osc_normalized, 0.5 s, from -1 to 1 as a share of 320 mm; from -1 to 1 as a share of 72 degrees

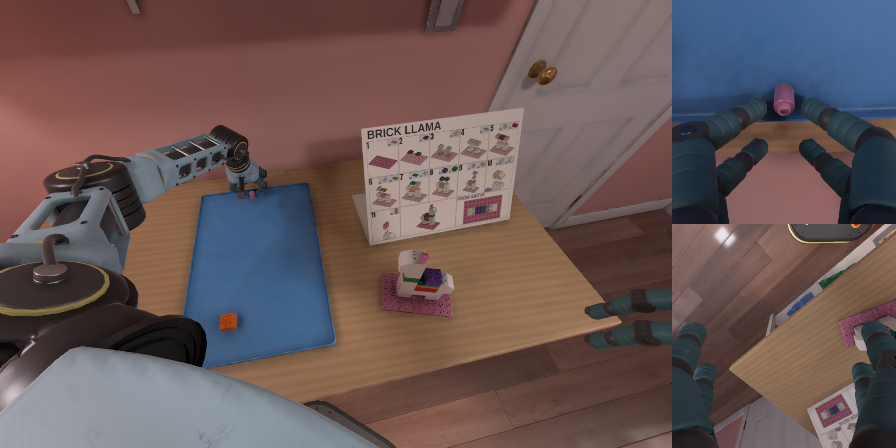R 358 -238 320, 0 0 -100, 0 100 0, 112, tips 19 -66 131, 19 66 131, -19 66 131, -19 -66 131. L 543 560 35, 28 20 -94, -58 81 0, 25, tips 19 20 131, 19 -21 131, -19 -21 131, -19 21 131. Base. Camera 120 37 644, 54 30 -79, 48 -88 0

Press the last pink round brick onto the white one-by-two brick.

[0.000, -0.001, 0.000, 0.000, 0.000, 0.000, -1.00, 0.000, 0.000, 0.000, 0.000, 0.000, 0.000, 0.000, 0.000, 0.000, 0.000, 0.000, 0.000, 0.000, 0.000, 0.000, 0.000, 0.000, 0.000, 0.69, 0.000, 0.009, 0.001, 0.000, -0.011, 0.001, 0.000, 0.012, 0.001, 0.000, -0.009, 0.001, 0.000, 0.000, 0.000]
